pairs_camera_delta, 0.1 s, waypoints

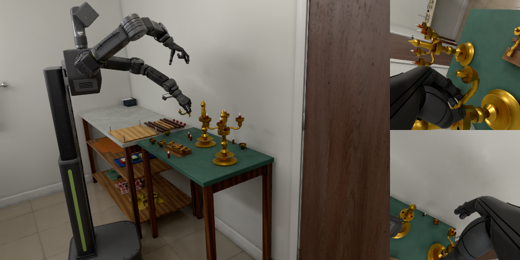R -92 -380 1754, 6 96 29, 95 -14 27, 81, tips 13 -11 103, 20 89 104, 5 90 105, -8 34 56, -18 33 50. L -44 -117 1959, 43 74 52, -50 -28 82, 7, tips 12 -29 104, 20 -47 105, 5 -48 105, -9 -36 47, -18 -35 43. Base. Camera 695, -6 -95 -29

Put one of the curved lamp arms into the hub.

R: position x=-1 y=+0 z=+1 thumb thumb_x=+0 thumb_y=+0 thumb_z=+0 index index_x=+0 index_y=+0 index_z=+0 middle middle_x=+0 middle_y=+0 middle_z=+0 ring ring_x=+0 ring_y=+0 ring_z=+0 little little_x=+0 little_y=+0 little_z=+0 | L: position x=+57 y=-15 z=-2 rotation rx=-0.5 ry=+0.5 rz=+0.1 grip=-7 thumb thumb_x=-1 thumb_y=-13 thumb_z=-4 index index_x=-1 index_y=+6 index_z=-2 middle middle_x=+0 middle_y=+8 middle_z=-4 ring ring_x=+0 ring_y=+0 ring_z=+0 little little_x=+1 little_y=+1 little_z=+1 | base forward=+0 left=+0 turn_left=+0.0
